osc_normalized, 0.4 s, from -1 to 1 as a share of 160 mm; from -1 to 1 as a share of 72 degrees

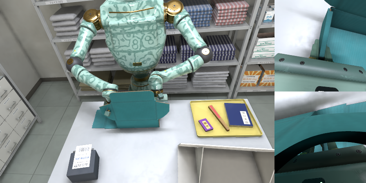R 484 -113 33, -4 0 -100, 1 -100 0, 30. L 482 118 24, 50 0 -86, -1 -100 0, 9. Base. Camera 1160 119 827, -74 -11 -66, -4 99 -11

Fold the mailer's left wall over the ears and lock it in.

[-0.027, -0.009, 0.287, 0.002, -0.077, -0.005, 0.45, 0.000, 0.001, 0.003, 0.000, 0.000, 0.000, 1.00, 0.000, 0.000, 0.000]
